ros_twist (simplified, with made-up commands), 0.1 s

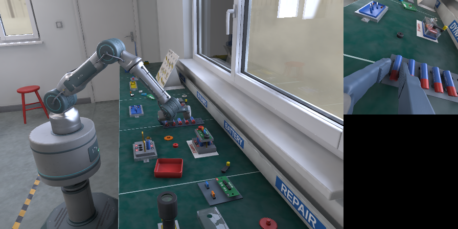R 585 82 29, -13 76 -64, 98 19 3, 24. Base. Camera 695 -1233 629, -6 92 -39, 100 5 -5

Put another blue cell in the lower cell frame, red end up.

twist: {linear: {x: -0.013, y: 0.001, z: -0.006}, angular: {x: 0.00, y: 0.00, z: 0.00}}
gripper: {position: 0.024}
cmd_vel: {linear: {x: 0.000, y: 0.000}, angular: {z: 0.00}}
